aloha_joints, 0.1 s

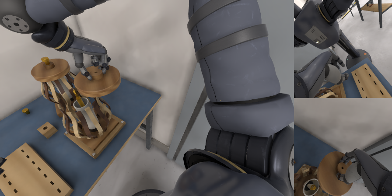R joints 136 15 -121 97 -70 102 -40, 492 -132 315, 0 0 -100, 24 -97 0, 33, tips 15 21 124, 24 68 126, 6 69 125, -10 43 56, -22 42 51. L joints 119 47 -113 108 144 -93 -105, 365 187 242, 0 0 -100, 94 33 0, 12, tips 15 -28 124, 16 -66 125, 6 -44 74, -10 -41 66, -21 -39 60. Torso joints 658. Base. Camera 113 -49 568, 53 -42 -73, -62 -79 0
[2.076, 0.822, -1.967, 1.893, 2.515, -1.626, -1.836, 0.12, 0.015, -0.028, 0.124, 0.016, -0.066, 0.125, 0.006, -0.044, 0.074, -0.010, -0.041, 0.066, -0.021, -0.039, 0.060, 2.374, 0.270, -2.109, 1.698, -1.224, 1.788, -0.702, 0.34, 0.015, 0.021, 0.124, 0.024, 0.068, 0.126, 0.006, 0.069, 0.125, -0.010, 0.043, 0.056, -0.022, 0.042, 0.051, 0.658, 0.000, 0.000, 0.000]

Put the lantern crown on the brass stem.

[2.075, 0.824, -1.968, 1.893, 2.514, -1.627, -1.838, 0.12, 0.015, -0.028, 0.124, 0.016, -0.066, 0.125, 0.006, -0.043, 0.074, -0.010, -0.041, 0.065, -0.021, -0.039, 0.060, 2.361, 0.236, -2.099, 1.664, -1.216, 1.794, -0.698, 0.18, 0.017, 0.040, 0.120, 0.023, 0.059, 0.123, 0.006, 0.061, 0.122, -0.011, 0.042, 0.056, -0.021, 0.042, 0.051, 0.658, 0.000, 0.000, 0.000]
